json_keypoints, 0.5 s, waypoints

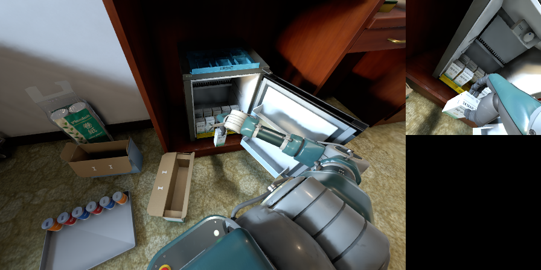R 480 -381 355, 6 -7 -100, 94 -34 8, 33, tips 15 20 124, 23 68 125, 7 68 125, -10 43 56, -22 42 51. Base. Head -32 52. Camera 115 -43 939, 52 -32 -79, -53 -85 0
{"arm": {"points": [472.3, -372.5, 474.8, 454.8, -372.2, 353.2, 504.4, -390.2, 357.5], "thumb": [14.6, 20.0, 124.3], "index": [23.5, 67.9, 125.2], "middle": [6.6, 68.2, 125.3], "ring": [-10.5, 43.2, 55.9], "little": [-21.9, 41.9, 50.7]}, "base": [0.0, 0.0, 0.000], "head": [-0.558, 0.907]}

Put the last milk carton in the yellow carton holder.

{"arm": {"points": [551.0, -436.1, 467.6, 540.3, -439.2, 346.6, 575.2, -453.3, 349.8], "thumb": [16.6, 52.0, 114.3], "index": [21.8, 53.9, 121.2], "middle": [5.7, 52.2, 118.5], "ring": [-10.7, 43.4, 55.8], "little": [-21.5, 41.9, 50.7]}, "head": [-0.556, 0.906]}
